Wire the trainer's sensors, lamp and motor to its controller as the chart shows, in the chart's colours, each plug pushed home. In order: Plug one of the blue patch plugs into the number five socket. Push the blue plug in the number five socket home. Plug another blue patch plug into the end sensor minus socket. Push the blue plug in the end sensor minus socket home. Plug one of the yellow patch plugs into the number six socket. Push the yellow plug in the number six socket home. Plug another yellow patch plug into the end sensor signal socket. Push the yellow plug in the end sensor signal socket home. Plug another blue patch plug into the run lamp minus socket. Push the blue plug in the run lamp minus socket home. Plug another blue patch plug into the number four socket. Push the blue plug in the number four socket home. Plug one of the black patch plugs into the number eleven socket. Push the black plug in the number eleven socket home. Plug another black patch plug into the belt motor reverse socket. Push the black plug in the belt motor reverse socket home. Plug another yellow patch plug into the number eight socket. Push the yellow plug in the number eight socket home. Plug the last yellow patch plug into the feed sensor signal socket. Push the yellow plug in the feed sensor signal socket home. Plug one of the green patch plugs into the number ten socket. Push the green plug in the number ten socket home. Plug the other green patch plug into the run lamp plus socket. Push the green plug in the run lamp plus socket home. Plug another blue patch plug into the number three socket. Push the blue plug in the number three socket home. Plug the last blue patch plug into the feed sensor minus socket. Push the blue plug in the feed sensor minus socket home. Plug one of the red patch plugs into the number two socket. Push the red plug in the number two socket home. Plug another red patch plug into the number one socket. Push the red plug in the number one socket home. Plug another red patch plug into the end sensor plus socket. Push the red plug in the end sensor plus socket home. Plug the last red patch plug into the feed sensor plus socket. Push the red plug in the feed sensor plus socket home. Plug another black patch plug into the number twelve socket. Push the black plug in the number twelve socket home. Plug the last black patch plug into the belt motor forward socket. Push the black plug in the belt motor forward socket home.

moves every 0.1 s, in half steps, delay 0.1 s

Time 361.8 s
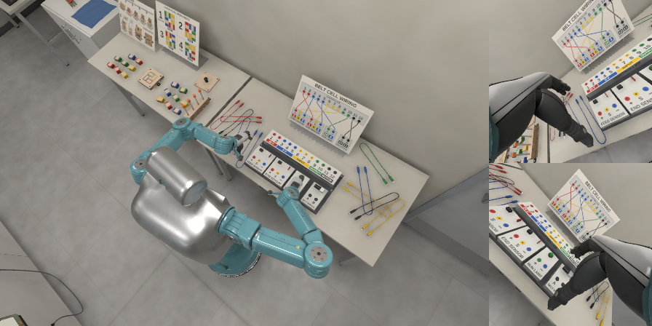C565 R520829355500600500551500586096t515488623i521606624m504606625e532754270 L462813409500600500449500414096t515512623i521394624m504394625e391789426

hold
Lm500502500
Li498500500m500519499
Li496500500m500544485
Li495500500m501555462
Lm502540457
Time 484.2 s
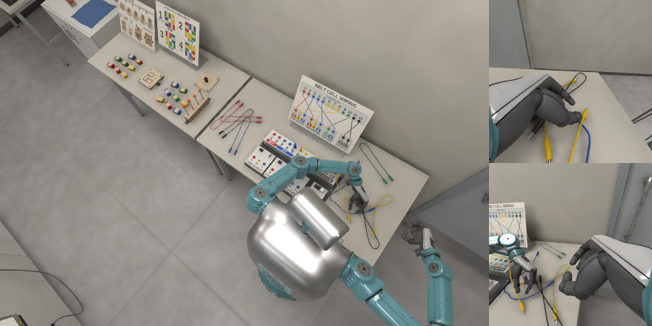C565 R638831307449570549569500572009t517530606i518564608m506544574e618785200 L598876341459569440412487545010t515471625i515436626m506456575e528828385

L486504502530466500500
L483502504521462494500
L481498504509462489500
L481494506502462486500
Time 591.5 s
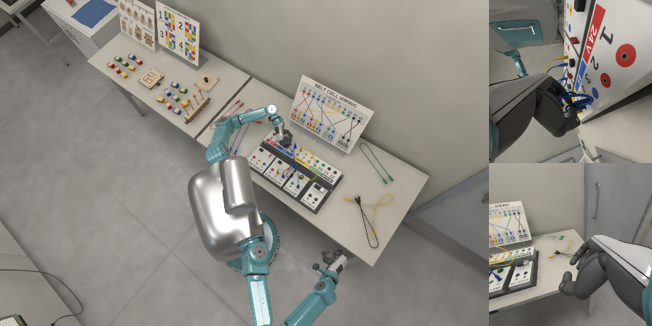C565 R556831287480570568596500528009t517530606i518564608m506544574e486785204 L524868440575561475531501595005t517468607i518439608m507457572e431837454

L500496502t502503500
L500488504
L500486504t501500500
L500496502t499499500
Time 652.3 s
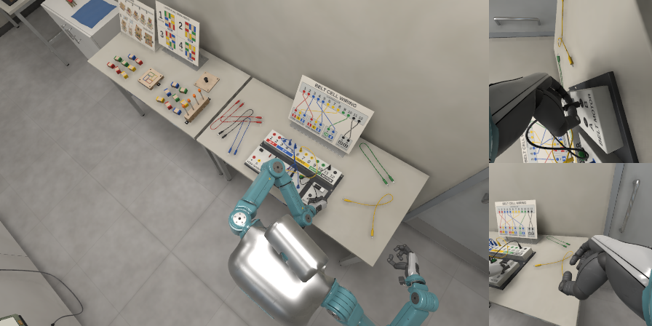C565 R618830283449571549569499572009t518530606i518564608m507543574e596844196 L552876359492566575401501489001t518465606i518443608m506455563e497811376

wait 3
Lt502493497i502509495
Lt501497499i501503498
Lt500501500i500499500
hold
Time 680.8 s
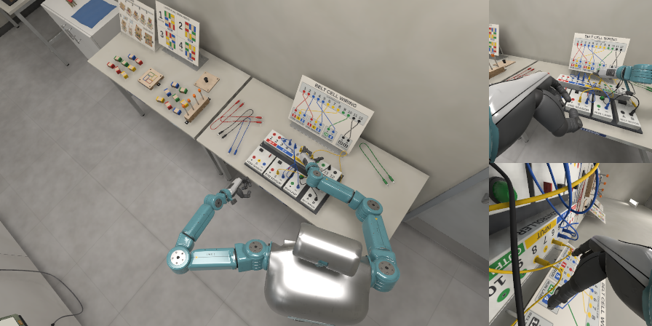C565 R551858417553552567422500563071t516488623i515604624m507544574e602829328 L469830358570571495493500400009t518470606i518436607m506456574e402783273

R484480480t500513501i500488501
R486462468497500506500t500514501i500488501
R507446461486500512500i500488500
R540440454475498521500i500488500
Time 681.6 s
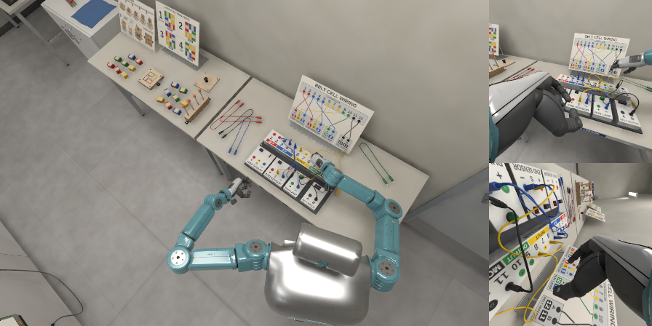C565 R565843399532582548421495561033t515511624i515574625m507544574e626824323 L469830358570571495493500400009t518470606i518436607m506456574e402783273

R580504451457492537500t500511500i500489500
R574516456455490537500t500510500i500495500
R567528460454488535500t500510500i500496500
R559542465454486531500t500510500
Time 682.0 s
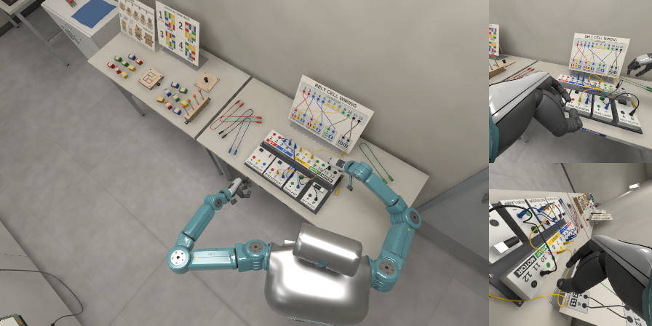C565 R579847388507598521418493557016t516524624i516565626m507544574e639825314 L469830358570571495493500400009t518470606i518436607m506456574e402783273

R548560469453486527500t500503499i501492498
R536574472453486523500t499500500i500499500
R525582475456486517500t500501500i500499500
R517576478464488512500t501511498i501492498m500500498
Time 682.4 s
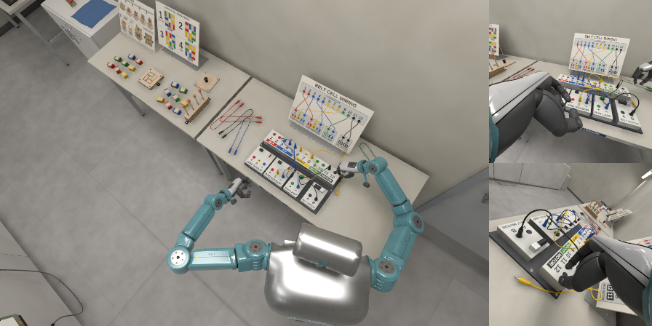C565 R587861381490599488413497549010t515527624i516561625m507544574e639828313 L469830358570571495493500400009t518470606i518436607m506456574e402783273

R512562481473492509500t500503500i499502500m499500500
R508542487481496508500
R505520495
hold
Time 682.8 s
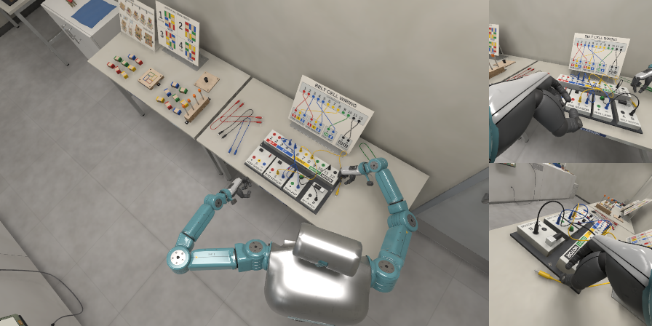C565 R588870378485595473411499546006t515531624i515561625m506544574e636830314 L469830358570571495493500400009t518470606i518436607m506456574e402783273

hold
R490518479498496498500
R479538457498494498500
R474550447498494498500
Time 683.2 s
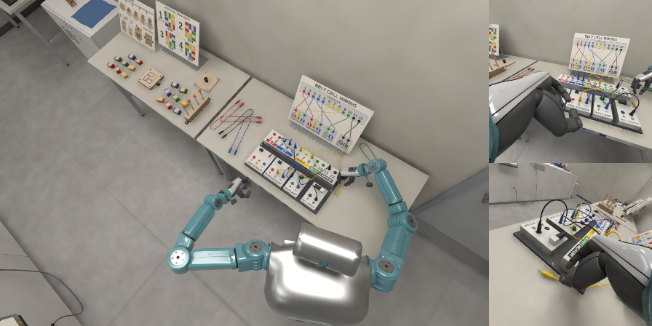C565 R586874373487595472410500544007t515531624i515562625m506544574e636833311 L469830359570571495493500400009t518470606i518436607m506456574e402783273

R478548451500494500500
R485546470500496500500
R495542489
R498532500
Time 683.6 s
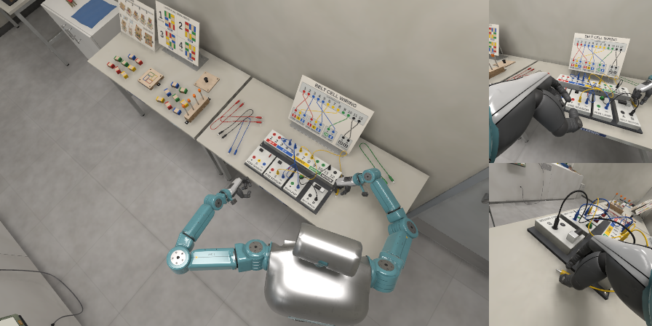C565 R584884366488595472409501541007t515531624i515562625m506544574e637839306 L469830358570571495493500400009t518470606i518436607m506456574e402783273

R500524500
R498516500
R498514500m501500501
R498508502
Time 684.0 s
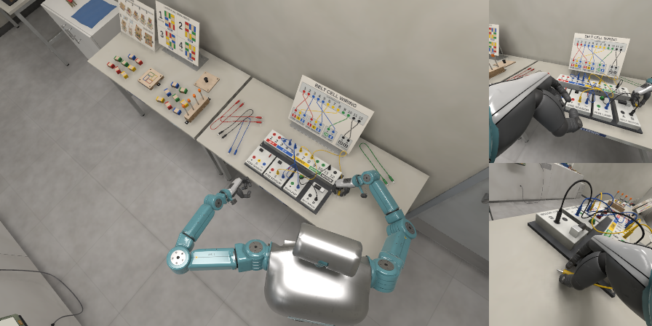C565 R584887366488595472409500541007t516531624i515563625m506544574e636840306 L469830358570571495493500400009t518470606i518436607m506456574e402783273

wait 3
Rt499504500i500496500
hold
Rt499505500i500495500
Rt499506500i500495500
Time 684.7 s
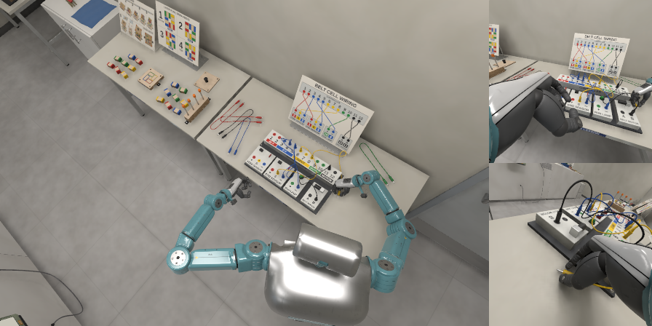C565 R584887366488595472409501541005t516531625i516559625m507543574e636840306 L469830358570571495493500400009t518470606i518436607m506456574e402783273

Ri501495500m499500500
Rt499507499i501495500
Rt499506498i501497499
Rt499510497i501494498m500500498
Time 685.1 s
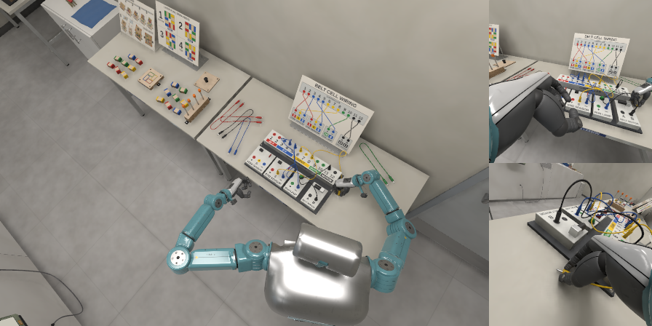C565 R584887367488595472409501542003t517532626i516556626m506543574e636839306 L469830358570571495493500400009t518470606i518436607m506456574e402783273

Rt499514496i501491496m500500497
Rt499514496m500500497
Rt499514496i501491497m500500497
Rm500500497
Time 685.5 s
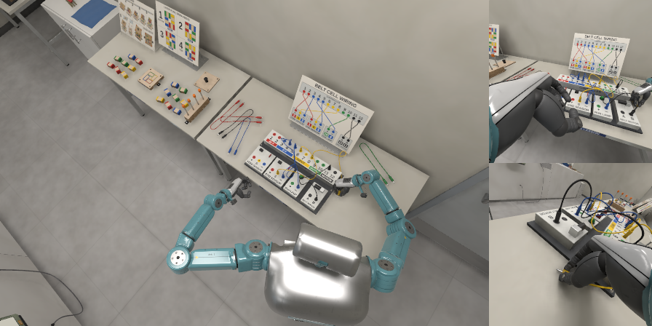C565 R584887367488595472409501542001t517532625i516554625m506543571e636840306 L469830358570571495493500400009t518470606i518436607m506456574e402783273

Rm500500497
Rm500500497
hold
R498504498m500500497
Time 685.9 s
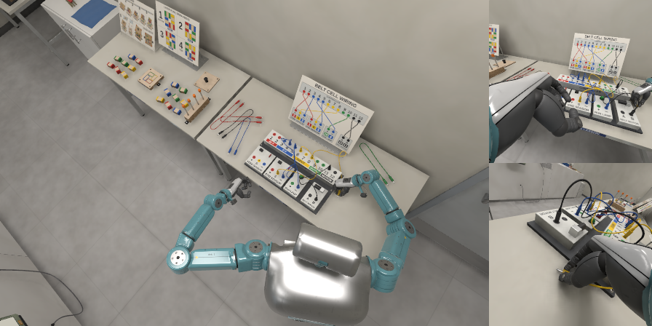C565 R584887367488595472409501541001t517533625i516554625m506543567e636839306 L469830358570571495493500400009t518470606i518436607m506456574e402783273

R498494498t499513496i501492497
R504482497500504500500m500500497
R517470490500518500500t500509498i501494498m500501498e535490476
R530472481500530502500t501506499i501496499m500501499e551490458
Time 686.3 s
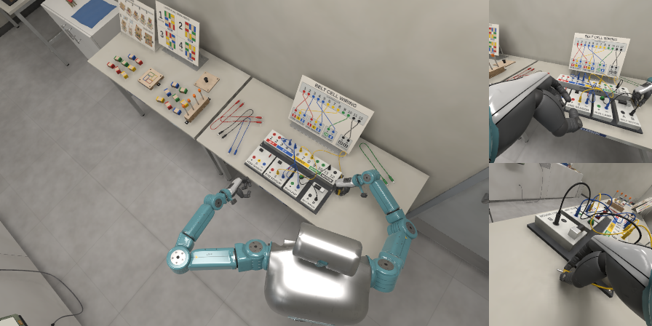C565 R584884366488595472410501544000t515534625i516556626m506544564e637839306 L469830359570571495493500400009t518470606i518436607m506456574e402783273

R537486476500534502500m500500502
R537498478500534500500t501507498i501494498
R535504478500536500500t501506498m500500502
R531508479500532500500t500505498i500494498m500500502
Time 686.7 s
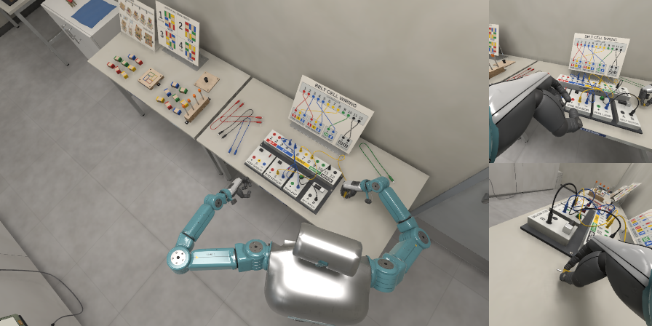C565 R592882361480595477426501567001t516534625i516556626m506544566e649838293 L469830358570571495493500400009t518470606i518436607m506456574e402783273

R518522488
R504532497i501495498
R500524500500500500500t501506499m500500501
hold
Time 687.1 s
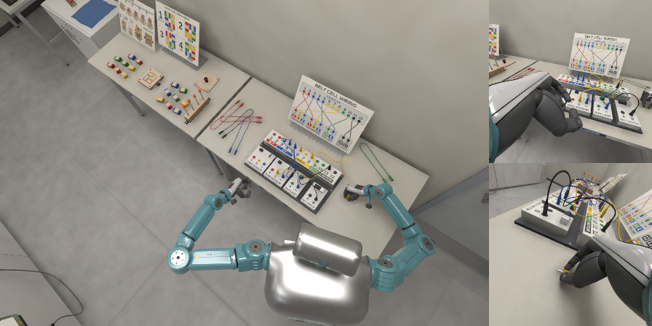C565 R594887360478595478431501573001t515534625i516556626m506544567e651839289 L469830359570571495493500400009t518470606i518436607m506456574e402783273

hold
hold
hold
Rt500503499i500497499
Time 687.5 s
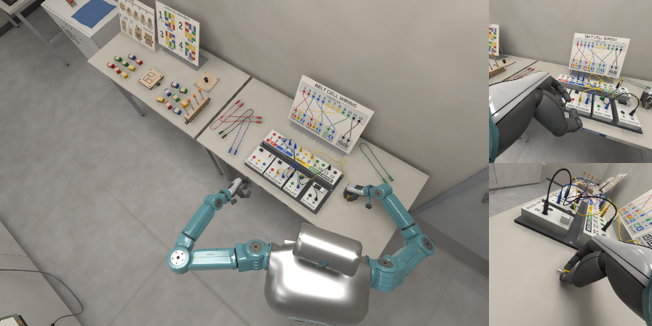C565 R594887360478595478431501573001t516534625i516556626m506544568e651839289 L469830358570571495493500400009t518470606i518436607m506456574e402783273

R500498500t500501500i500499500
R502496500t500499500i500501500
R506492503t500498500i500502500
R509482509t500498500i500502500
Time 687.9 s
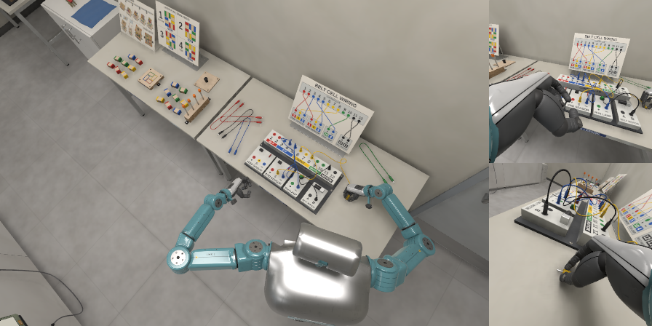C565 R595886360478595478431501573003t515533625i516558626m506544568e651839289 L469830358570571495493500400009t518470606i518436607m506456574e402783273

R514472514t500497500i499503500
R518466516t500497500i499506500m500500502
R518464516m500499503
R513474512i500503500m500499504
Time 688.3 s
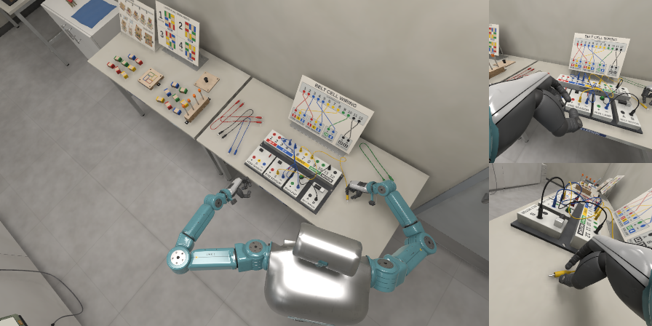C565 R598880363478595478431501573008t515530625i515562626m506544569e652837290 L469830358570571495493500400009t518470606i518436607m506456574e402783273

Rt500500499m500499503
Rm500500502
Rm500501502
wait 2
Rt500499500i499502500
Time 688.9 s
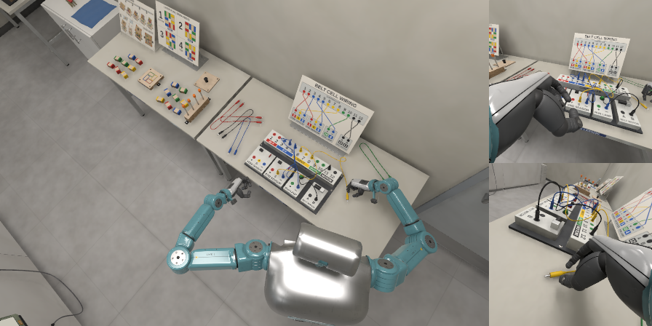C565 R599878364478595478431501573009t515529624i516564626m506544574e652835291 L469830358570571495493500400009t518470606i518436607m506456574e402783273

Rt500491502i499513502
Rt500476502i499527501
Rt500465500i500534499
Rt500468497i501528496
hold
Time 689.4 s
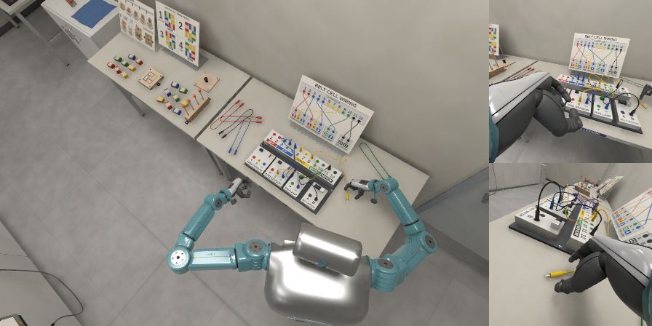C565 R599878364478595478431501573054t515501626i515596627m506544574e652835291 L469830358570571495493500400009t518470606i518436607m506456574e402783273

hold
hold
hold
R507478495496492498500t500505501i499496500
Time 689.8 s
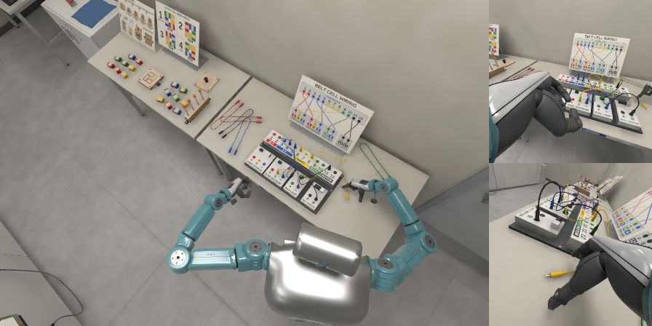C565 R599878364478595478431501573069t515488623i516601625m506544574e652835291 L469830358570571495493500400009t518470606i518436607m506456574e402783273

R516456486491484495500t500511501i499490500
R526440471485476492500t500513501i500491500
R535434458479470489500t500511498i500494498
R549434445471466490500t500511493i500493490
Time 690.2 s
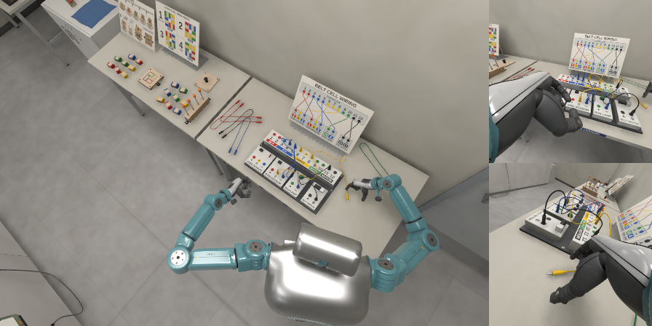C565 R603868359486594469423509563052t515500624i515590626m506544574e654829295 L469830358570571495493500400009t518470606i518436607m506456574e402783273

R560440437465466492500t501513485i501489483
R570446434464470496500t501510485i501490484
R574448434466474502500t501509489i501491491e518458498
R576446437467482508500t501511495i501490497e528446487
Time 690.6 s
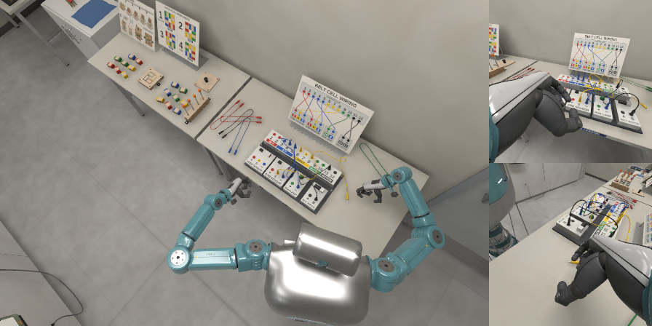C565 R615857347499586449413524542032t516514611i516578610m506544574e656823297 L469830358570571495493500400009t518470606i518436607m506456574e402783273

R578440437470490515500t501510498i502489500e533440476
R576438437475498523500t501510499i501495500e533450460
R574438436483504528500i500495500e530464451
R567444442490506529500t499497500i500497499e526470449
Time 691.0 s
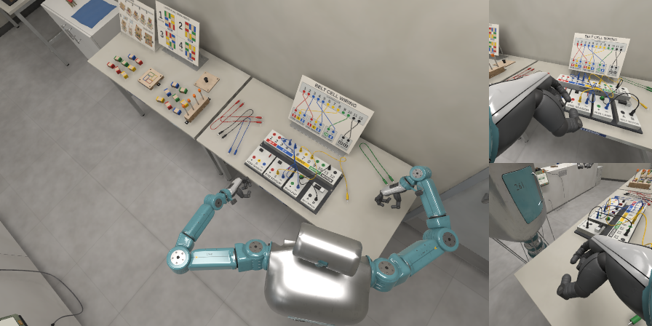C565 R632843332493573432407519530013t517527606i518567608m506544574e664811288 L469830359570571495493500400009t518470606i518436607m506456574e402783273

R557452448495508528500t499495500i500498500e524464450
R541464461497506524500t500501500i500499500e519462462
R527476473500504518500t501503500e511472473
R514488488t501504500
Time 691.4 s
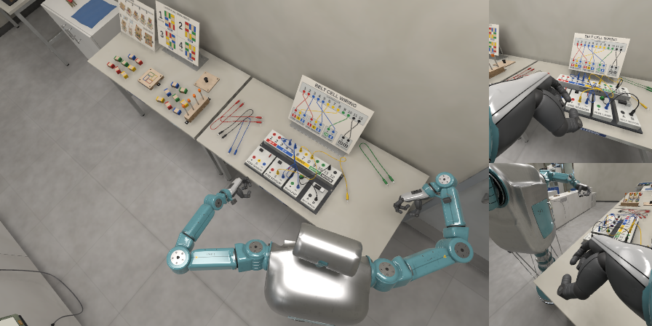C565 R643833322476568430406503534013t517526606i518565608m506544574e668804280 L469830358570571495493500400009t518470606i518436607m506456574e402783273

R504496497500502502500t500502499i500496499
Rt500507497i501492496m500500497
Rt500501500i500499500m500499500
R500502500i499503501m500500501
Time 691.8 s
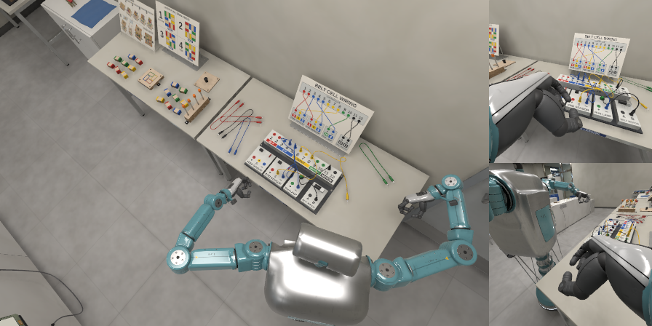C565 R644832321474567431407501536005t517532605i518559606m506544572e668803279 L469830358570571495493500400009t518470606i518436607m506456574e402783273

Ri499505502
B501501501
B505508510
B513519526
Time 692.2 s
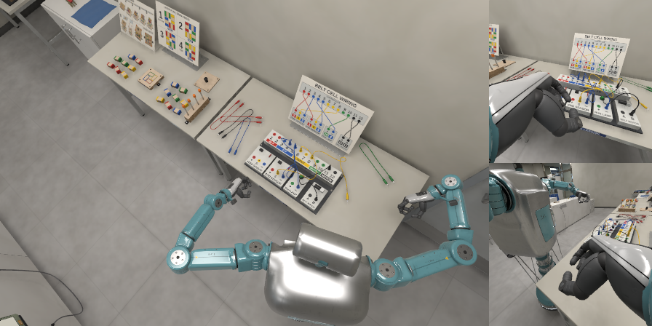C565 R643833322474567431406501535009t518530606i518564607m506544574e667803282 L468830358570571495493500400009t518470606i518436607m506456574e401782272

B522532543
B527541554
B529545559
B528542556
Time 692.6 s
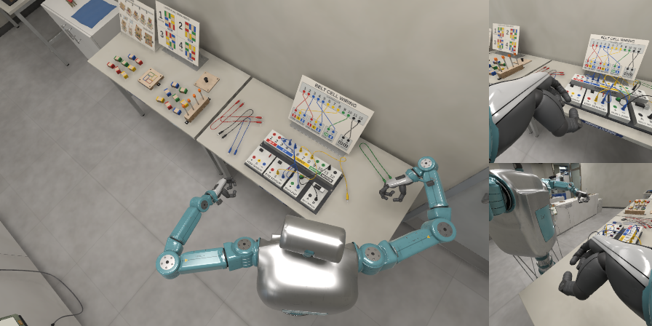C565 R619833348484567428402501522009t517530606i518564608m506544574e646803315 L441830361570571505507500400009t518470606i518436607m506456574e385782265

B523535547
B516523532
B507510514
hold
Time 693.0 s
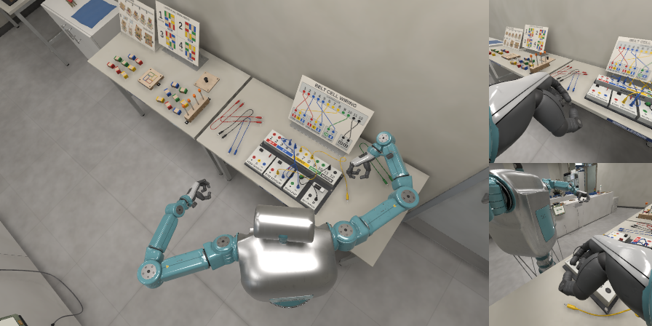C565 R595832368493567426400501510009t517530606i518564608m506544574e630803334 L416830359569571513519500402009t518470606i518436607m506456574e375783259

R506500497500500502500
hold
hold
hold
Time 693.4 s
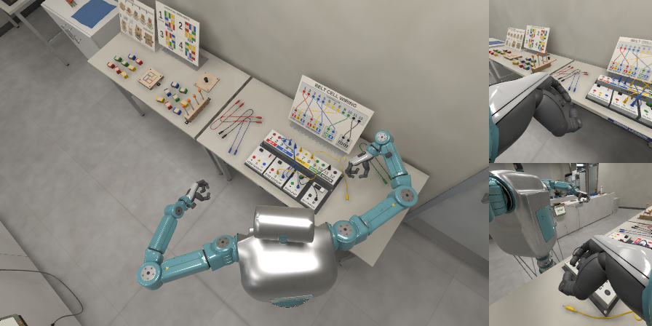C565 R595832368493567426400500509009t517530606i518564608m506544574e629803334 L416830359569571513519500402009t518470606i518436607m506456574e375783258

hold
R506526497504502500500
R511552491510506501500
R522576481522514505500
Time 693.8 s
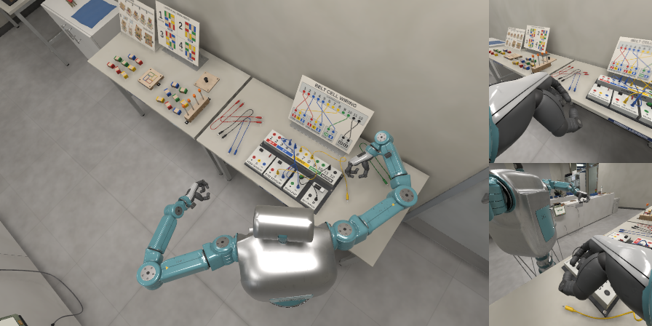C565 R595834368493568427401500510009t517530606i518564608m506544574e630804334 L416830359569571513519500402009t518470606i518436607m506456574e375782259

R533590476530518506500
R533604478528518503500
R522616484520512502500
R500624502502500500500
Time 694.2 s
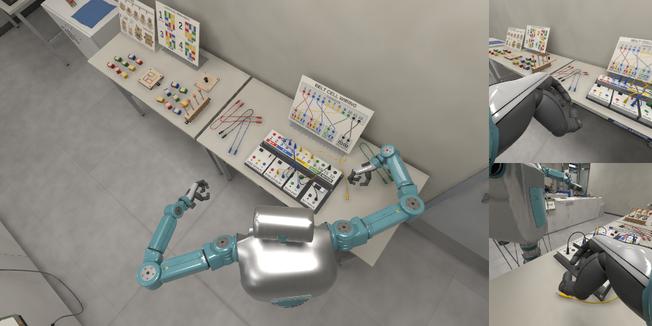C565 R601856364482579442403494521009t518530606i518564608m506544574e635805322 L416830359569571514519500402009t518470606i518436607m506456574e374783258

R482622518484488498500e457564573
R471606525474484495500
R471582525474484495500
R478560516480486496500
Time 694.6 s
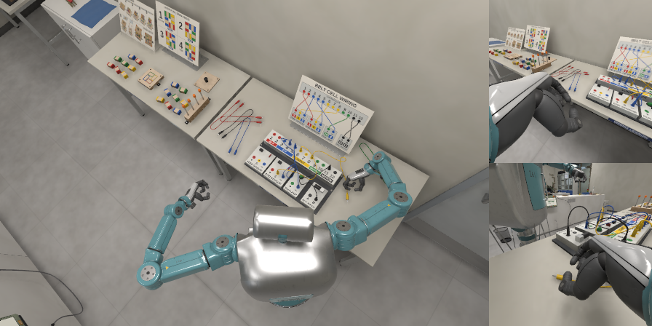C565 R598880367488572432401497515009t518530606i518564608m506544574e623819338 L416830359569571513519500402009t518470606i518436607m506456574e375783259

R485544508488490497500
R494524503
hold
R500500500500500498500
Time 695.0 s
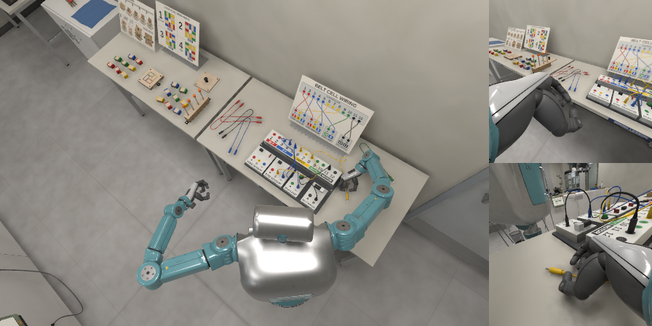C565 R595888368493567426400499509009t518530606i518564608m506544574e617824343 L416830359569571513519500402009t518470606i518436607m506456574e375783258

hold
hold
R499506478
R497512455500502500500
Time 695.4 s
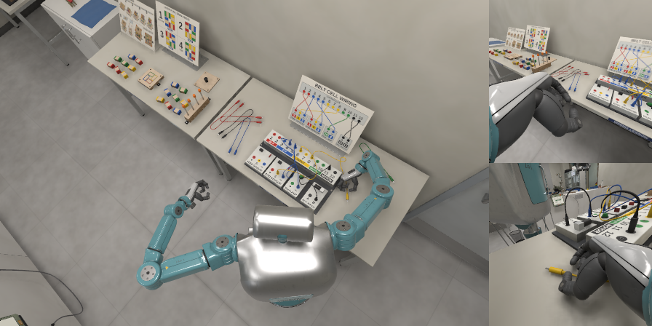C565 R595888368493567426400500509009t518530606i518564608m506544574e617824343 L416830359569571513519500402009t518470606i518436607m506456574e375783258

R497516455
R497516471
R497516488
R500512496
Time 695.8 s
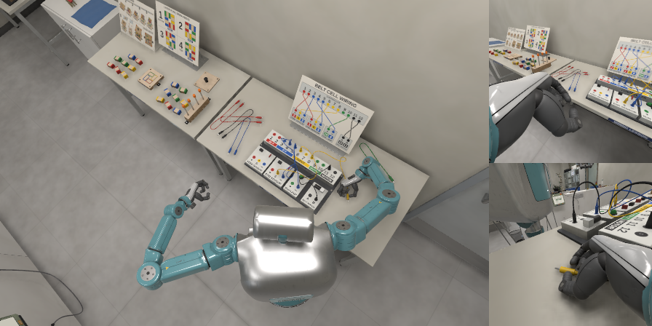C565 R595890361493567426401500510009t518530606i518564608m506544574e622824337 L416830359569571514519500402009t518470606i518436607m506456574e375783258

hold
hold
hold
R500508498i500497501
Ri500496501
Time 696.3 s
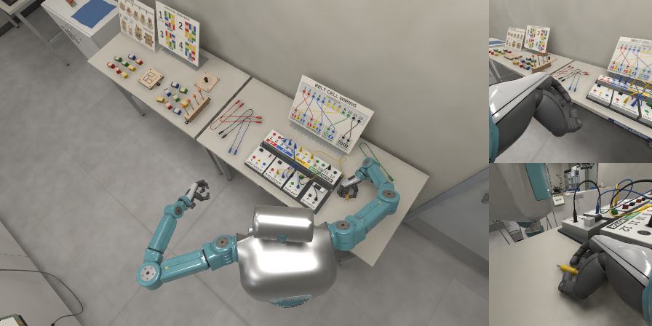C565 R594891360492567426401499510009t518530606i518564607m506544574e622824337 L416830359569571514519500402009t518470606i518436607m506456574e375783258

hold
Ri500495500
Ri500495500
Ri500495500
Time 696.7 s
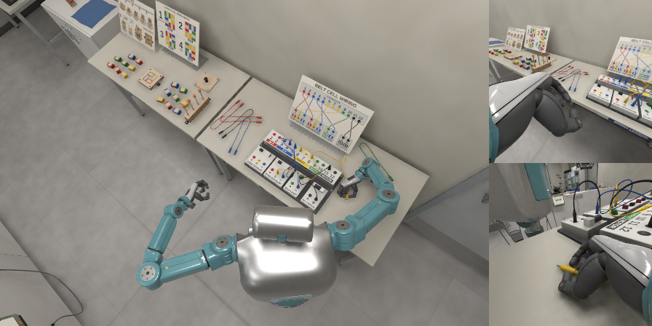C565 R594891360492567426401499510007t518530606i518561608m506544574e622824337 L416830359569571513519500402009t518470606i518436607m506456574e375783258

Ri500495500
Ri500495500
Ri500495500
Rt499502500i500500499
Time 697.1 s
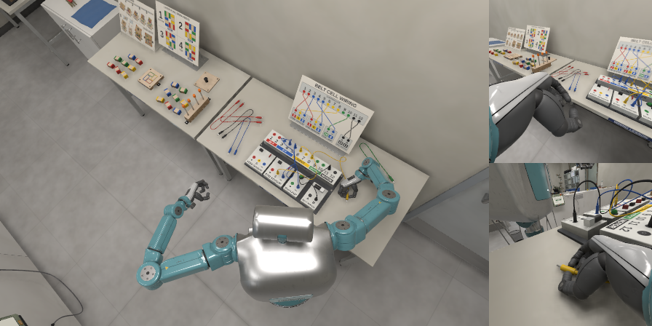C565 R594891360492567427401499510004t518530606i519555608m506544574e622824337 L416830359569571513519500402009t518470606i518436607m506456574e375783258

Rt500504499i501499498m500500498
Rt500506498i501497497m500500497
Ri501495498
Rm500500497
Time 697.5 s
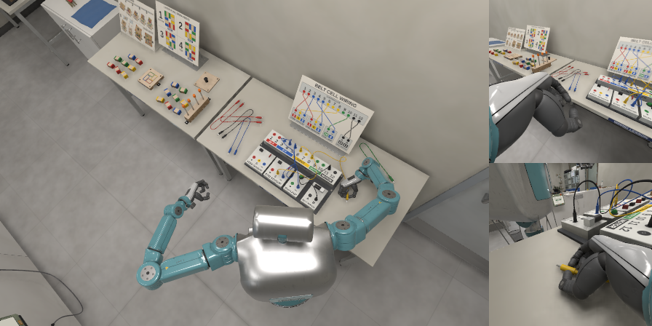C565 R594891360492568427401499510003t519532606i519556607m506545573e622824337 L416830359569571513519500402009t518470606i518436607m506456574e375783258

Rt499503498m500500497
Rm500500497
Rm500500497
Ri501494497m500500497
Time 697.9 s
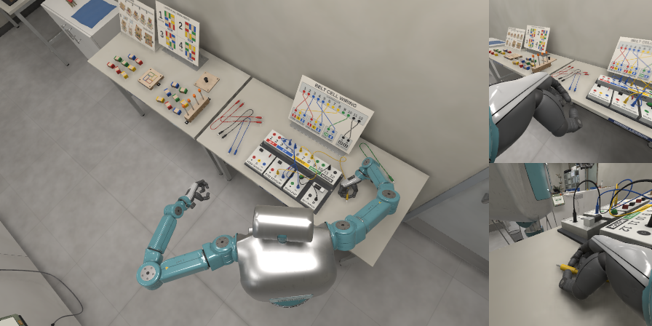C565 R594891360492567427401499510003t519533606i519556608m506546570e622824337 L416830359569571514519500402009t518470606i518436607m506456574e375783258

R500490498t499506496i501491495
R500464498t499507496i501490494m500500497
R493430505498498496500t500508496i502489494m500500497
R484406514501498492500t500505498i502490496e523450491
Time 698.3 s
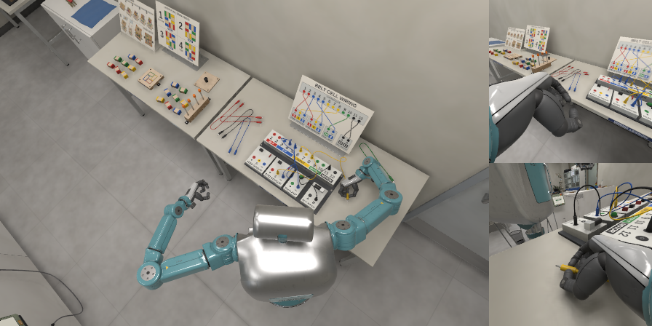C565 R594884361494567426400501510002t518534606i518556608m506546566e625820335 L416830359569571513519500402009t518470606i518436607m506456574e375783259

R477392521501500488500t500506497i502489494m500500498e521446492
R475386527503502488500t500507496i502489493m500500498e517450496
R476384533508506487500t501508495i503488492
R477382540510510485500m501499498
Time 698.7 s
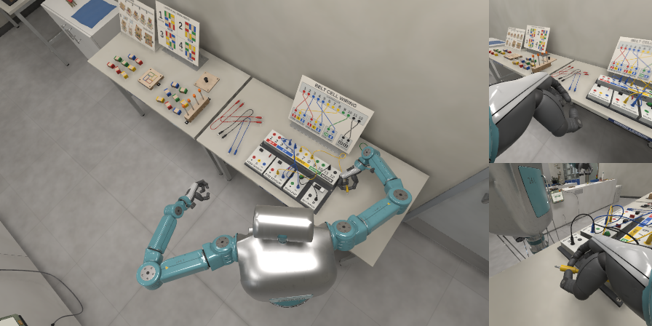C565 R589860366499570429401510511002t518534606i520555609m506546564e629809334 L416830359569571513519500402009t518470606i518436607m506456574e375783259

R476384546512514483500
R474388551514516482500t501508496i503489493
R471392557517518480500
R468396563519522476500e479458540
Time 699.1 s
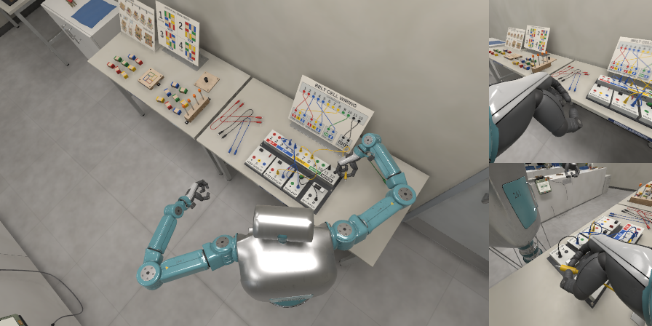C565 R584839375501577436405520522001t518534606i518555609m507545563e629804336 L416830359569571513519500402009t518470606i518436607m506456574e375783258

R460402568520524470500
R451410573520524466500t501504498i502491495
R437422575519522460500i502492495
R425434576519520456500t501505497i502491494
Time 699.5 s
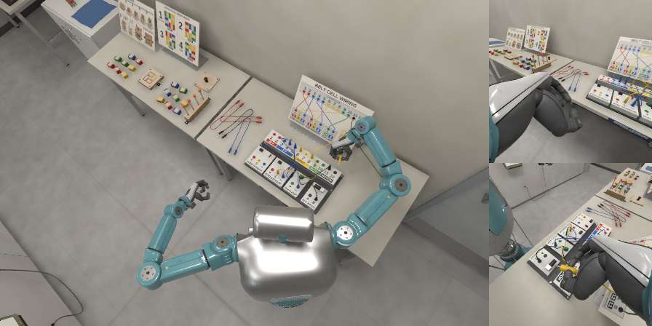C565 R576820391510584447416536541001t518534606i519555609m507545563e622795346 L416830359569571513519500402009t518470606i518436607m506456574e375783258

R409454572520516450500t501506496i502490493e402436575
R395472566519512446500t501507496i502489493e385424567
R384492557521504446500t501508496i501488492e372436559
R379508548525496447500i498488492e363458550
